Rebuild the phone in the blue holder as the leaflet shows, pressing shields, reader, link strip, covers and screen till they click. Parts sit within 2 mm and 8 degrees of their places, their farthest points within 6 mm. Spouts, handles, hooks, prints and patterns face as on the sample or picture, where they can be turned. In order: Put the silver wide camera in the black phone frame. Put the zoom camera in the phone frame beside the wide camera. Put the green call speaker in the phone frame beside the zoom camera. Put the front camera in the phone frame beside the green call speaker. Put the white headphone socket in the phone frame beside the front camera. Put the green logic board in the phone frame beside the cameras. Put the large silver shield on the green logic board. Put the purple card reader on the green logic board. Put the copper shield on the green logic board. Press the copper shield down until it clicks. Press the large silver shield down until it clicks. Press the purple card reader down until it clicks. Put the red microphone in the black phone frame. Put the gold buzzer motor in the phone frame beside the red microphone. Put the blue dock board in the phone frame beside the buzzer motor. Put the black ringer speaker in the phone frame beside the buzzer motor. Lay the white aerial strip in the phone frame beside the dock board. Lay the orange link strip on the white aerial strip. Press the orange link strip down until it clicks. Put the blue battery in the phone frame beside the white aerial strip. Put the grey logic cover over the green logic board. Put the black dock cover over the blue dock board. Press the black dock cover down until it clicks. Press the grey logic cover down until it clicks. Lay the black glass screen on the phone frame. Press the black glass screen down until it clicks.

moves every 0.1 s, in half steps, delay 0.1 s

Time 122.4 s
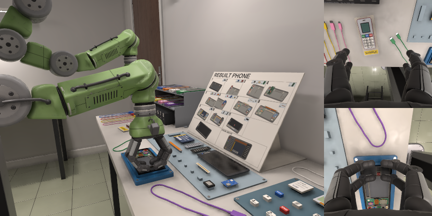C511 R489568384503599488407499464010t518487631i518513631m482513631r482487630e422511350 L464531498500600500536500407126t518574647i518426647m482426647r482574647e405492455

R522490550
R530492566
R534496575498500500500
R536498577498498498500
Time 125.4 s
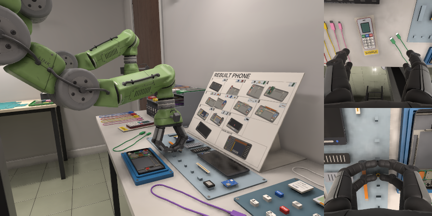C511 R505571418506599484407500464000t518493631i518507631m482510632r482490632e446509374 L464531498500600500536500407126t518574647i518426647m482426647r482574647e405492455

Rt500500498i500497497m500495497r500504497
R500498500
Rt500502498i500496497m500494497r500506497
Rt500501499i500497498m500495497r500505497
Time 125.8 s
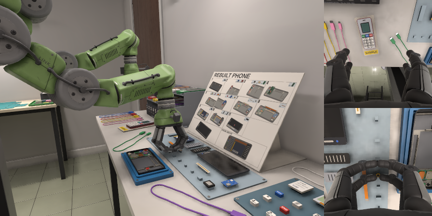C511 R505571418506599484407500464000t518492630i518506630m482510631r482490631e447509374 L464531498500600500536500407126t518574647i518426647m482426647r482574647e405492455

R498498498i500498499r500505498
R498490498
R497482495m500495498
R493482483
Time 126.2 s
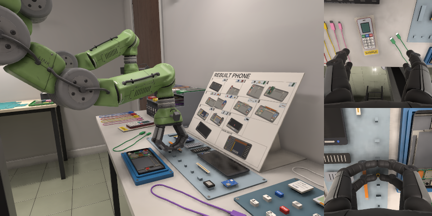C511 R505569418506599484407500464000t518492630i518506630m482510631r482490631e446509373 L464531498500600500536500407126t518574647i518426647m482426647r482574647e405492455

R485486465
R475490441498500500500
R467490426
R465492417498500500500
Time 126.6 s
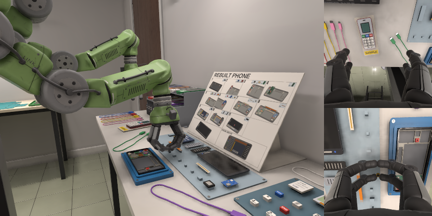C511 R501567409506598484407500463000t518492630i518506630m482510632r482490631e442510368 L464531498500600500536500407126t518574647i518426647m482426647r482574647e405492455

R463494415498500500500
R466496422
R471498430496500499500
R475502441
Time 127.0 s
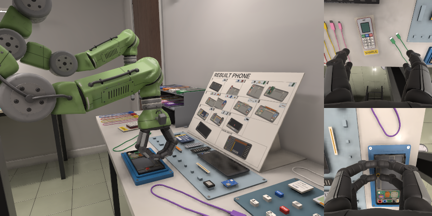C511 R493566391507598484407500463000t518492630i518506630m482510632r482490631e430511356 L464531498500600500536500407126t518574647i518426647m482426647r482574647e405492455

R479504452
R483506465
R488508476498500500500
R492510487
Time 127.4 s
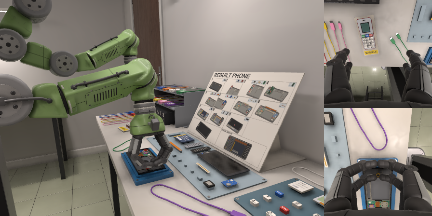C511 R490567382507598482407500463000t518492630i518506630m482510632r482490631e422510350 L464531498500600500536500407126t518574647i518426647m482426647r482574647e405492455

R497512495
R500510500
R500506500
R498504500
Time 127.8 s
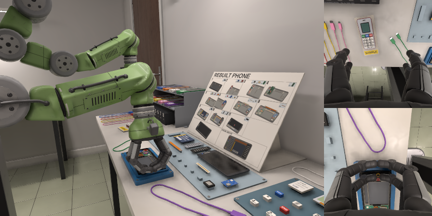C511 R489569381507598482407500463000t518492630i518506630m482510632r482490631e421511350 L464531498500600500536500407126t518574647i518426647m482426647r482574647e405492455

hold
hold
hold
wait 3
Ri500499499m500496497r500504497
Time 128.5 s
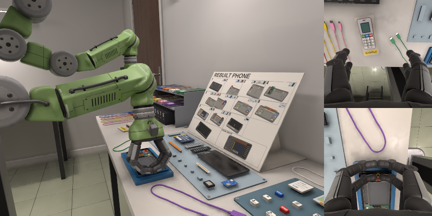C511 R489570381507598482407500464000t518492630i518506630m482510632r482490631e421511350 L464531498500600500536500407126t518574647i518426647m482426647r482574647e405492455

Rt500498500i500502500m500499498r500501498
Rt500495501i500506501m500502499r500498499
Rt500495501i500507501m500503500r500497500
Rm500504500r500497500
Rt500498500
Rm500501500
